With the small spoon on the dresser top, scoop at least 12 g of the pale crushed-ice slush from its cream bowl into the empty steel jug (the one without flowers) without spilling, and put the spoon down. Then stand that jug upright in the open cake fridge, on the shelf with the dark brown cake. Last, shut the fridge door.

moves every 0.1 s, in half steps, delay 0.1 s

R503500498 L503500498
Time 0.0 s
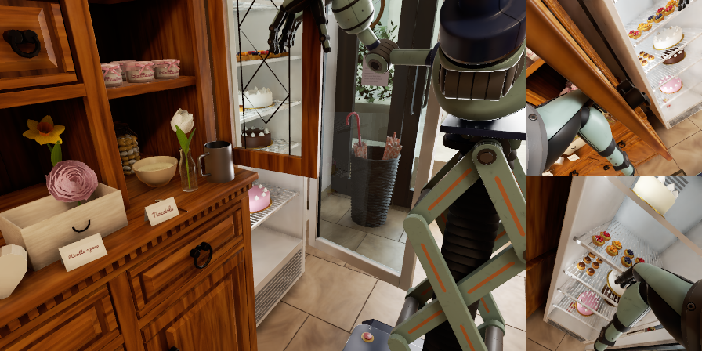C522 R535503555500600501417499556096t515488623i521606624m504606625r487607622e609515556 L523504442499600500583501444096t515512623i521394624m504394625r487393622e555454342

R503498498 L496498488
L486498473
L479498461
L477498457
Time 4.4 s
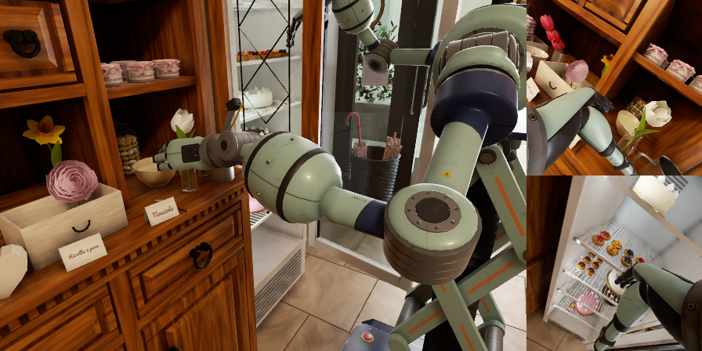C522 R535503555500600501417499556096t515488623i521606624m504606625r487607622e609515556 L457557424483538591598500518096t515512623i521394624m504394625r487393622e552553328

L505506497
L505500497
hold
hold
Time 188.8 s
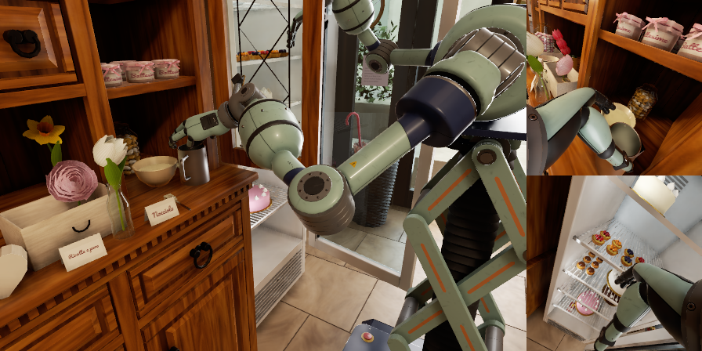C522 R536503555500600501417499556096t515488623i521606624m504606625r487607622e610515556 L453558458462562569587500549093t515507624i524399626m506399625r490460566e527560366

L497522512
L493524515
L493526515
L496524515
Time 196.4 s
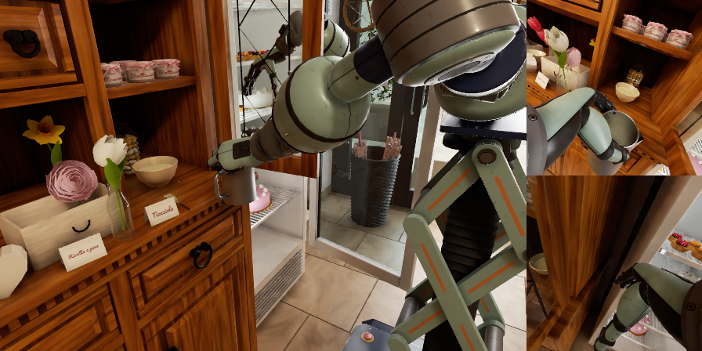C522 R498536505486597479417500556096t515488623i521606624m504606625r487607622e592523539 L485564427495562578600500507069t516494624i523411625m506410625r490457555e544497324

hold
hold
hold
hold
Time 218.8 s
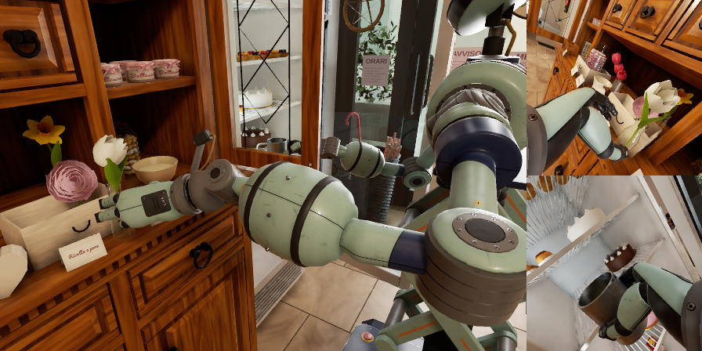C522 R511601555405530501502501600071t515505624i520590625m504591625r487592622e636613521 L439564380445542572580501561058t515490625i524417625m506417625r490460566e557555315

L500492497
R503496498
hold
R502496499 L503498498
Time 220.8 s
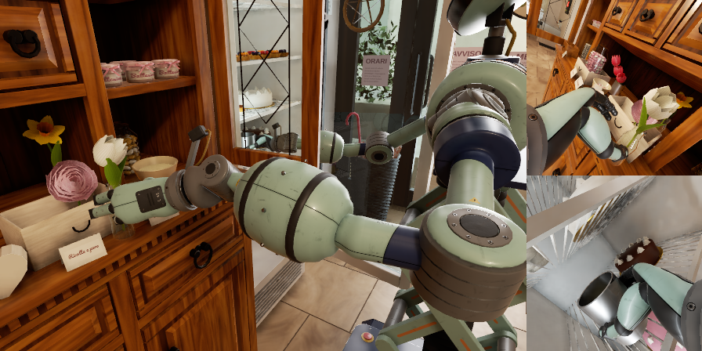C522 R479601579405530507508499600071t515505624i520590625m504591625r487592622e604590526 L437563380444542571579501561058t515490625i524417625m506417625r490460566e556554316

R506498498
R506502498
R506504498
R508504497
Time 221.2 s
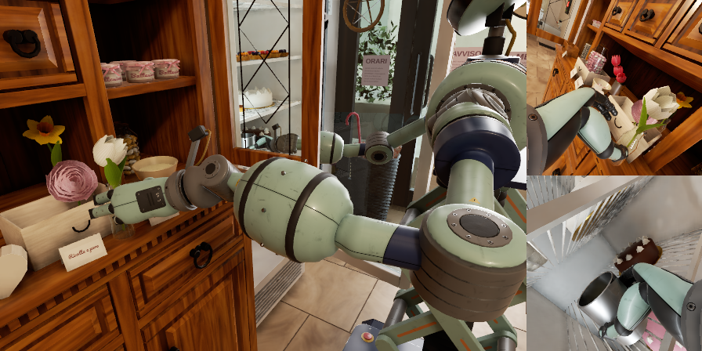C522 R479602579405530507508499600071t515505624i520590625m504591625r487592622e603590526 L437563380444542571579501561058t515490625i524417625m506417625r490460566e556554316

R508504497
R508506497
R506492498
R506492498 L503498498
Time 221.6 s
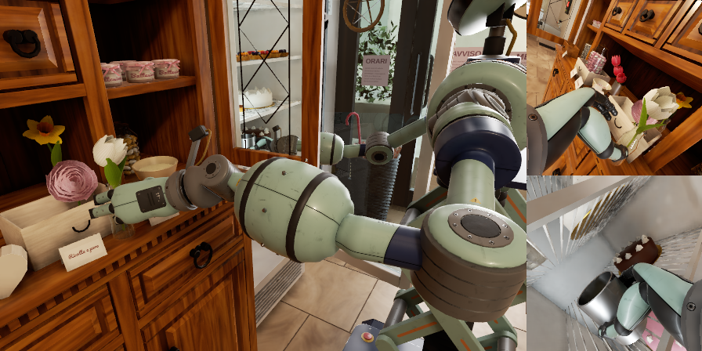C522 R479603579405530507507499600071t516505624i521590625m504592626r487592622e603590525 L438563380444542572579501561058t515490625i524417625m506417625r490460566e556554316

hold
hold
hold
hold
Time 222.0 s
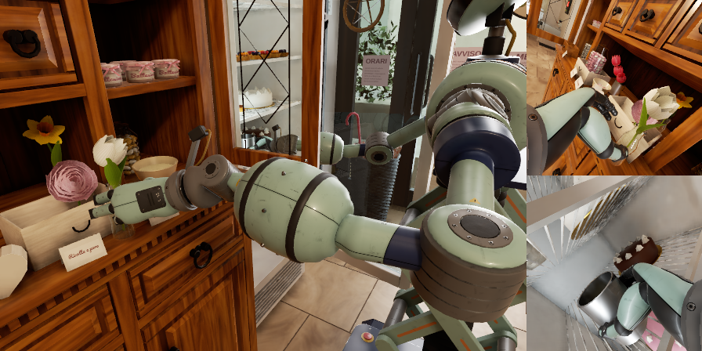C522 R479603579405530507508499600071t515505624i521590625m504592626r487592622e603590525 L438563380444542571579501561058t515490625i524417625m506417625r490460566e556554316

Rt500517499i500490500m500495499r500497500
Rt500502500i500499500m500499500r500499500
Rt500499500i500501500m500501500r500501500
hold
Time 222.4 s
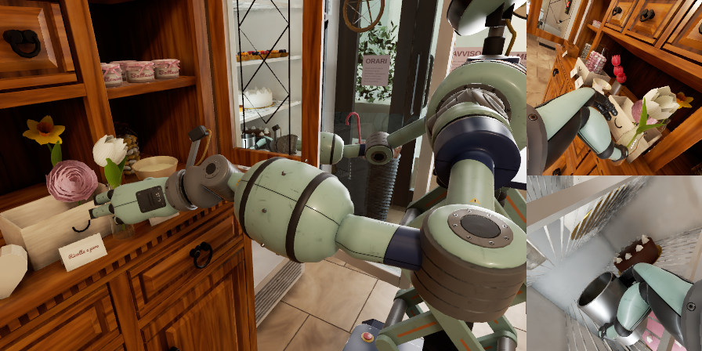C522 R479603579405530507508499600074t515503624i521591625m504592625r487593622e603590525 L438563380444542571579501561058t515490625i524417625m506417625r490460566e556554316

Ri500501500m500501500r500502500
Rt500500501i500501500m500501500
Rt500497500i500505500m500504500r500505500
Rt500491500i500507500m500508500r500508500
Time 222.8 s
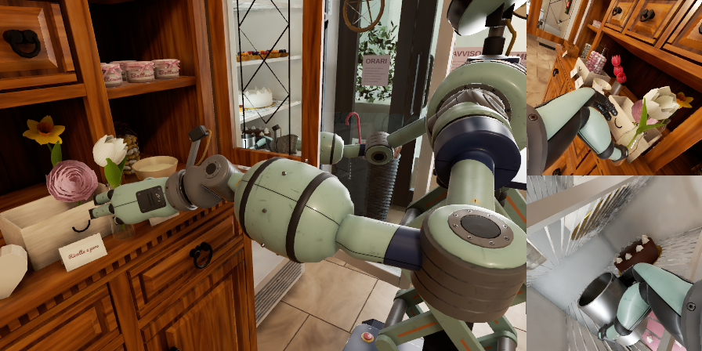C522 R479603579405530507508499600077t515501625i521593625m504594625r487595622e603590525 L438563380444542571579501561058t515490625i524417625m506417625r490460566e556554316

Rt500490499i500508500m500510500r500508500
Rt500491499i500506500m500509500r501507500
Rt500494499i500506499r501505500
hold
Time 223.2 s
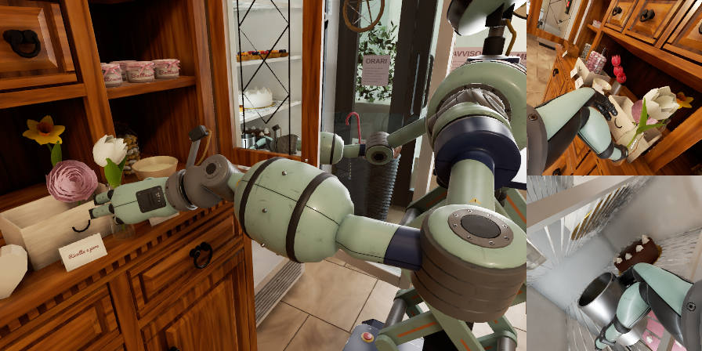C522 R479603579405530507508499600096t515490624i521603625m504605626r487605622e603590525 L438563380444542571579501561058t515490625i524417625m506417625r490460566e556554316

Rr500501500
hold
hold
hold
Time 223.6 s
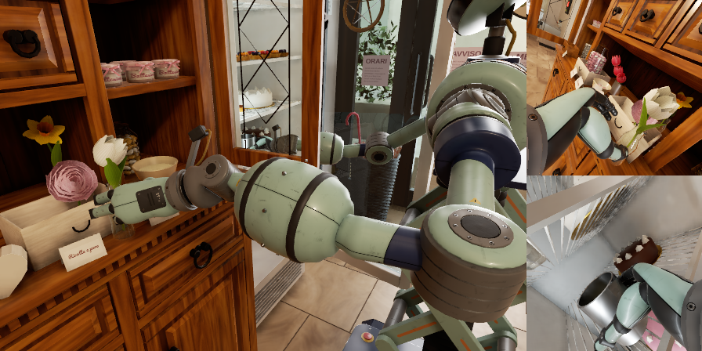C522 R479603579405530507508499600096t515488623i521606624m503606626r488607622e603590525 L438563380444542571579501561058t515490625i524417625m506417625r490460566e556554316

hold
hold
hold
hold
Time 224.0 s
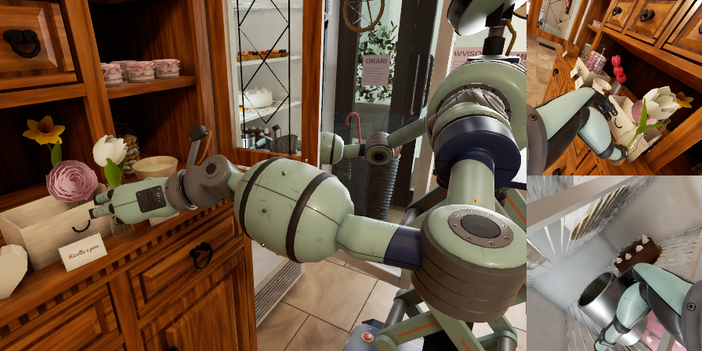C522 R479603579405530507508499600096t515488623i521606624m503606626r488607622e603590525 L438563380444542571579501561058t515490625i524417625m506417625r490460566e556554316

R518494497
R534492496
R551492496
R563490495
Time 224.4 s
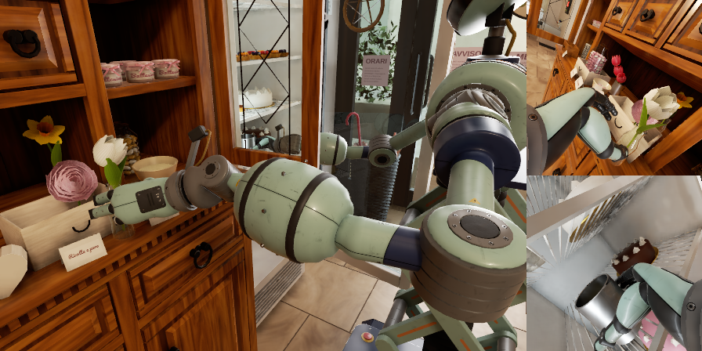C522 R483602579405530507508500600096t515488623i521606624m504606626r488607622e607593526 L438563380444542572579501561058t515490625i524417625m506417625r490460566e556554316

R566492485
R562492473500502500500e541528503
R557496449500506500500e535528490
R551498427500510500500e528524487
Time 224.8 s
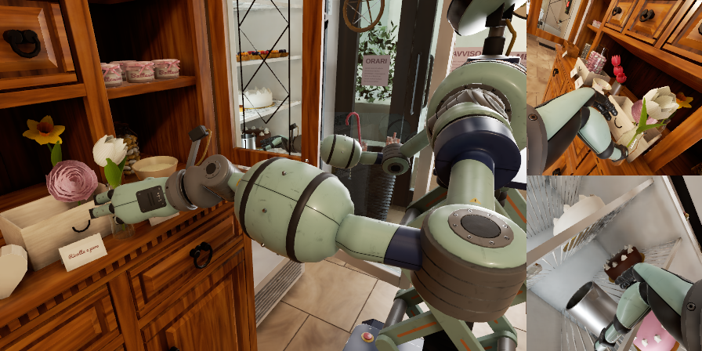C522 R497601574405530509509499600096t515488623i521606624m504606626r488607622e620602528 L438563380444542572579501561058t515490625i524417625m506417625r490460566e556554316

R542506414497510500500e514522475
R536514413495512496500e503524459
R529524410491512491500
R520530412491512487500
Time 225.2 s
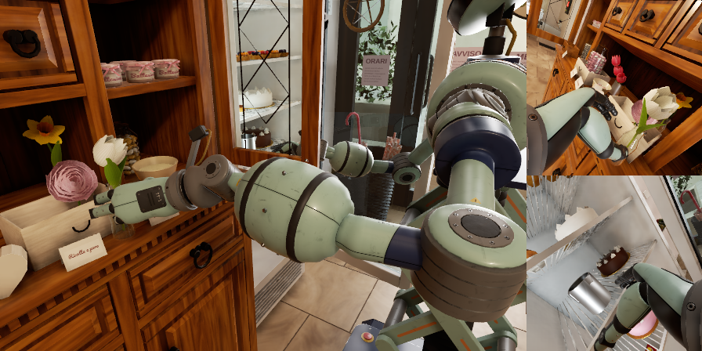C522 R506604557407533516518502598096t515488623i521606624m504606626r488607622e627609522 L438563380444542571579501561058t515490625i524417625m506417625r490460566e556554316

R515524428492512489500
R511516450493508493500
R507508475495504496500
hold
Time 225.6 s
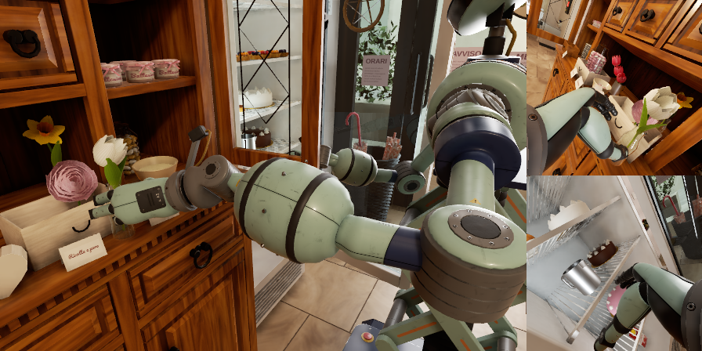C522 R509609544411540520525507597096t515488623i521606624m504606626r488607622e625613511 L438563380444542571579501561058t515490625i524417625m506417625r490460566e556554316

R500498497
hold
hold
hold
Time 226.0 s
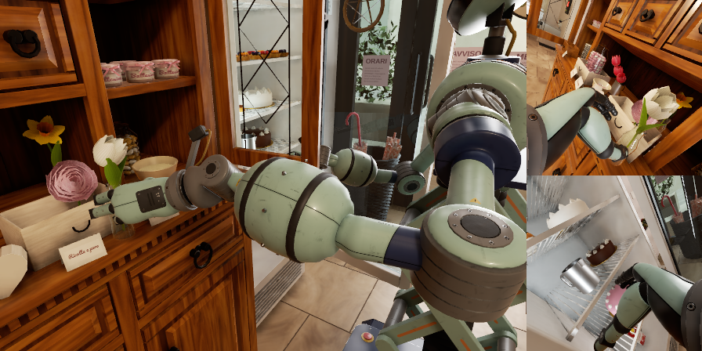C522 R509609543411541520525507596096t515488623i521606624m504606626r488607622e625614510 L438563380444542571579501561058t515490625i524417625m506417625r490460566e556554316

L496496505
L489498515
L482498523
L478498528
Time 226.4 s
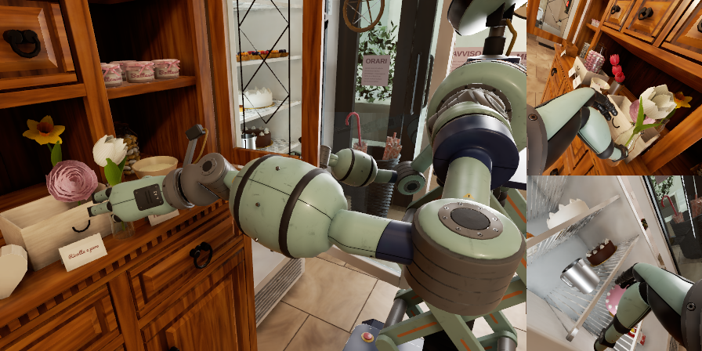C522 R509609543411541520525507597096t515488623i521606624m504606626r488607622e625614510 L435563383444542572579501561058t515490625i524417625m506417625r490460566e554552317

L476496532
L478498531
L483496524
L489496515
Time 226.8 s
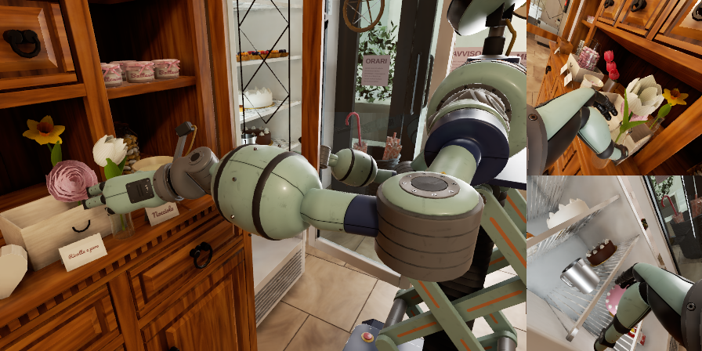C522 R509609543411541520525507596096t515488623i521606624m504606626r488607622e625614510 L430563390444542572579501561058t515490625i524417625m506417625r490460566e546545320

L497496507
hold
L505498497
hold
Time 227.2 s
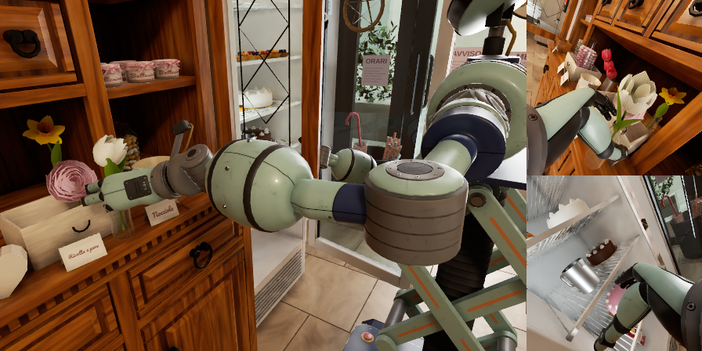C522 R509609543411541520525507597096t515488623i521606624m504606626r488607622e625614510 L428563392444542572579501561058t515490625i524417625m506417625r490460566e544542322

L504498495499500498500
hold
L505494497
Lt500498500i500502500m500502500
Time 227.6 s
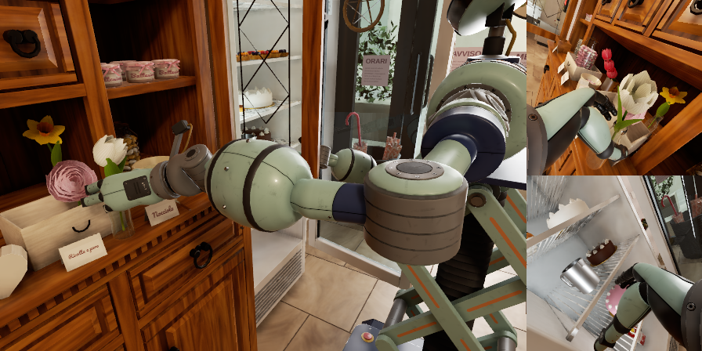C522 R509609543411541520525507596096t515488623i521606624m504606626r488607622e625614510 L428563392444542571579501561058t515490625i524417625m506417625r490460566e543542322

L505496497t500495500i500505500m500505500
Li500505500
Lt500496500i500505500m500505500
Lt500496500i500505500m500505500
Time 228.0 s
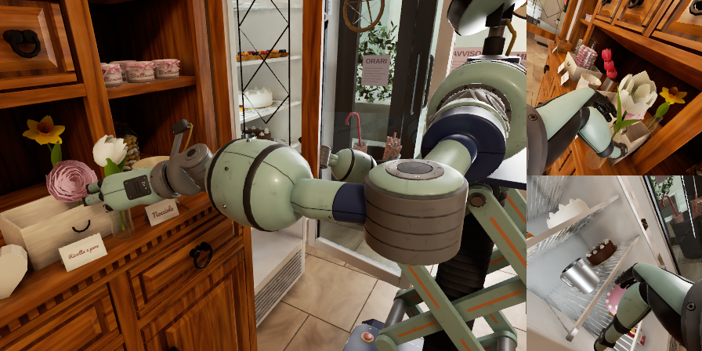C522 R509609543411541520525507597096t515488623i521606624m504606626r488607622e625614510 L428563392444542572579501561049t515485625i524422625m506422625r490460566e543542322

Lt500496500i500505500m500505500
Lt500496500i500505500m501505500
Lt500496500i500505500m501505500
Lt500495500i500505500m500505500
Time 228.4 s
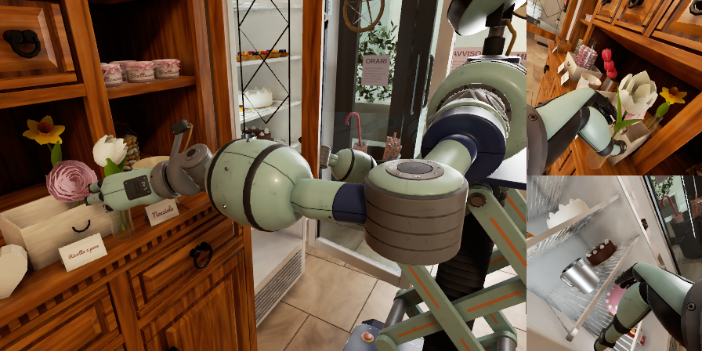C522 R509609543411541520525507597096t515488623i521606624m504606626r488607622e625614510 L428563392444542572579501561038t515481625i524428625m506428625r490460566e543542322

Lt500495500i500505500m500505500
Lt500495500i500505500m500505500
Lt500495500i500505500m500505500
Lt500495500i500505500m500505500
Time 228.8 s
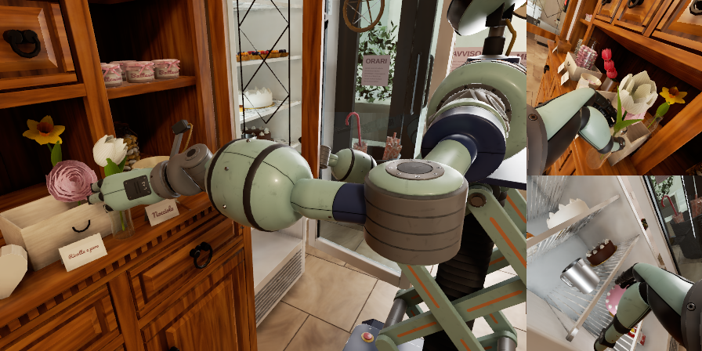C522 R509609543411541520525507597096t515488623i521606624m504606626r488607622e625614510 L428563392444542572579501561025t515475625i524434625m507435625r490460566e543542322

Lt500497500i500501500m500506500
Lt500495499i500502500m500502499
Lt501488496i499505498m499504497r500499498
Lt501482494i499508497m499507496r500500497
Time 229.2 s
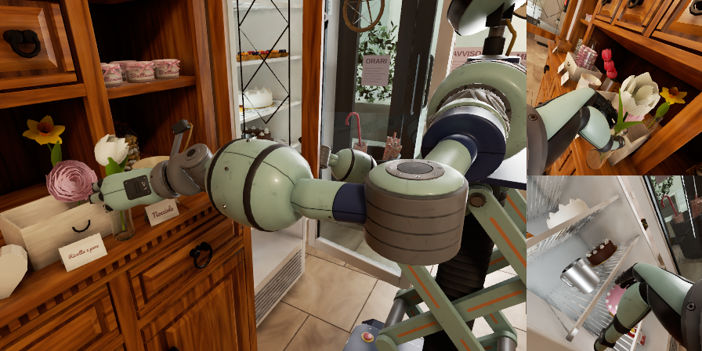C522 R509609543411541520525507597096t515488623i521606624m504606626r488607622e625614510 L428563392444542571579501561022t515473625i524436626m507437626r490460566e543542322

Lt501483495i499508497r500500497
Li499509497m500509496r500500497
Lr500500497
Lr500500497
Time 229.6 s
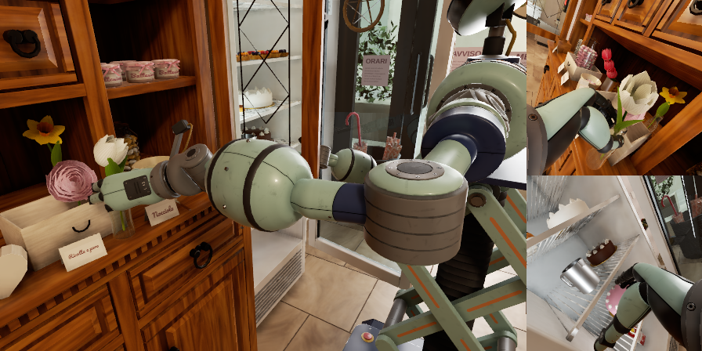C522 R509609543411541520525507596096t515488623i521606624m504606626r488607622e625614510 L428563392444542571579501561020t515472624i524437625m507437625r490460562e543542322

Lt502483495m499509497r500499497
hold
Lr500499497
hold
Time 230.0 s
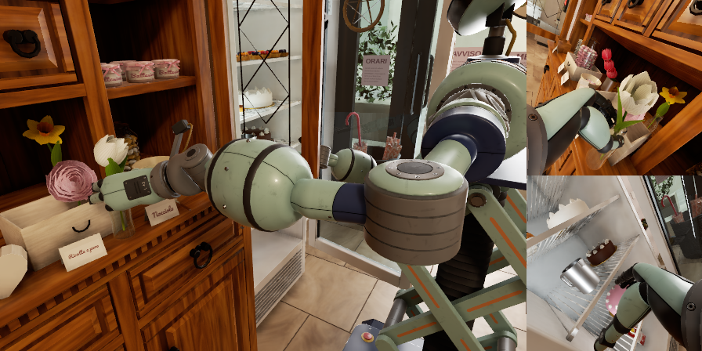C522 R509609543411541520525507597096t515488623i521606624m504606626r488607622e625614510 L428563392444542571579501561020t515472624i524437625m506437625r490459558e543542322

hold
L505494497r500499499
hold
hold
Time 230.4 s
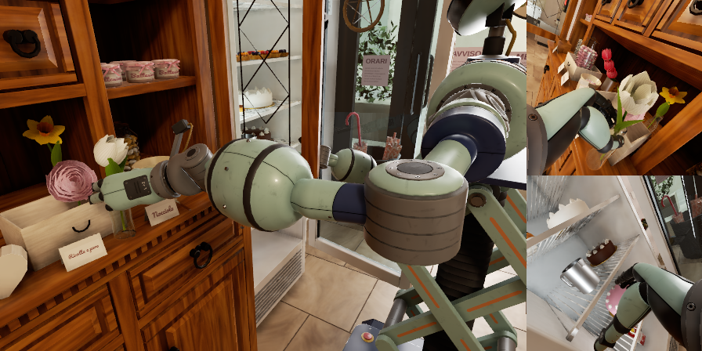C522 R509609543411541520525507597096t515488623i521606624m504606626r488607622e625614510 L428563392444542571579501561020t515472624i524437625m506437625r490458556e543542322

L505482497
L507468495
L507452495
L508442497
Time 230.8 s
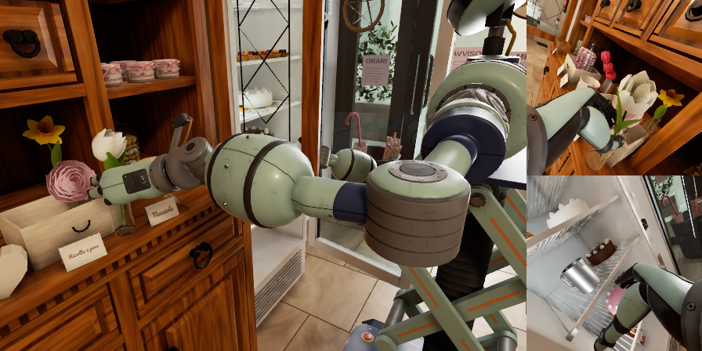C522 R509610543411541520525507596096t515488623i521606624m504606626r488607622e625614510 L428559392444542571579501561020t515472624i524437625m506437625r490458556e544542322

L517446513500504500500
L528454532500508500500
L534468554500514500500
L536480570502520499500
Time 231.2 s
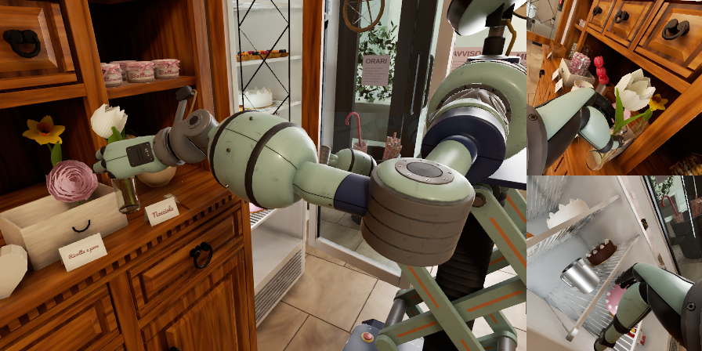C522 R509609543411541520525507597096t515488623i521606624m504606626r488607622e625614510 L432549397447542574582501558020t515472624i524437625m506437625r490458556e544542322

L534490579502522499500
L533496584501524502500
L533500584501524502500
L533500584500524500500e457446543
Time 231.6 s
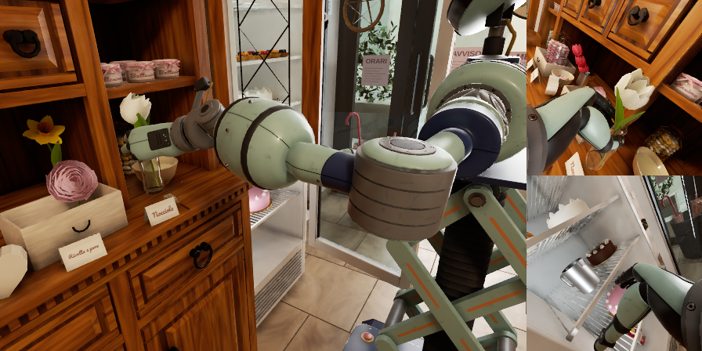C522 R509609543411541520525507596096t515488623i521606624m504606626r488607622e625614510 L439548416461542582590501543020t515472624i524437625m506437625r490458556e540536325

L531500581500524500500
L530504580500522500500
L525514566500518500500
L520526549500512500500
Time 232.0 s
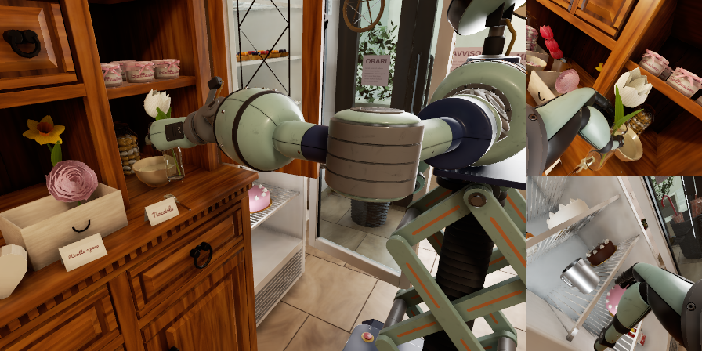C522 R509609543411541520525507596096t515488623i521606624m504606626r488607622e625613510 L446549434475542587596501527020t515472624i524437625m506437625r490458556e535529331

L517534542500510500500
L517534537500508500500
L513528528500506500500
L511518519
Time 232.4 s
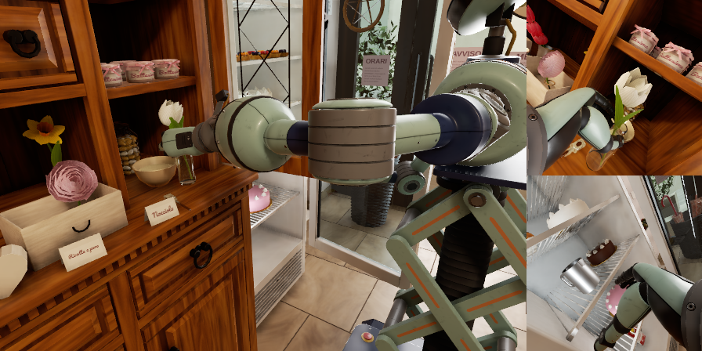C522 R509610543411541520525507596096t515488623i521606624m504606626r488607622e625613510 L449557444482542589598501520020t515472624i524437625m506437625r490458556e530527336

L507506507501502502500
hold
L501496494
hold
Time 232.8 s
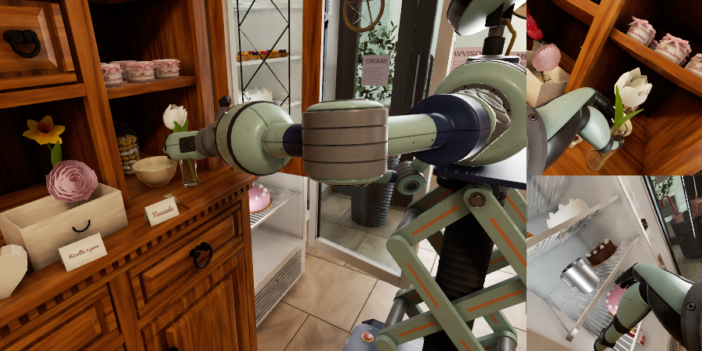C522 R509609543411541520525507597096t515488623i521606624m504606626r488607622e625613510 L450559446483542589598501518020t515472624i524437625m506437625r490458556e529527338

hold
hold
hold
hold
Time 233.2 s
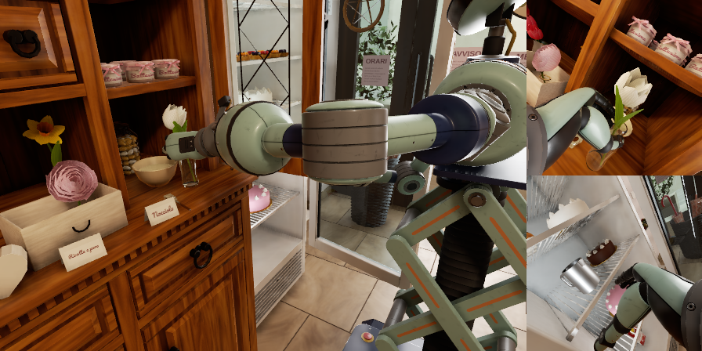C522 R509610543411541520525507596096t515488623i521606624m504606626r488607622e625613510 L450559446483542589598501519020t515472624i524437625m506437625r490458556e529527338

L503496498500502500500
L502498496500506500500
L502500496499510498500
L502502496500514500500
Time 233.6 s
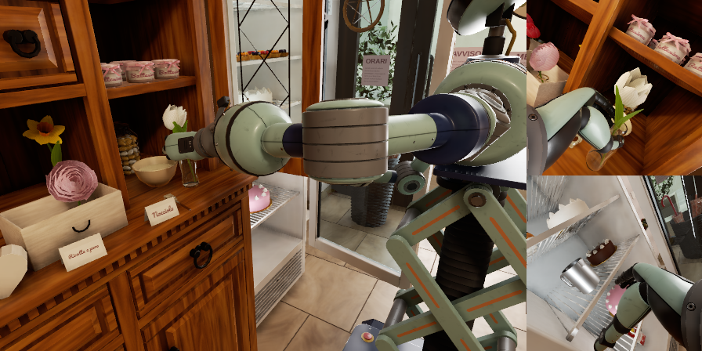C522 R509610543411541520525507596096t515488623i521606624m504606626r488607622e625613510 L450560446486542590599501515020t515472624i524437625m506437625r490458556e529527338

L499502496500516500500
L499502496500516500500
L500500497500518500500
L501500494498518501500
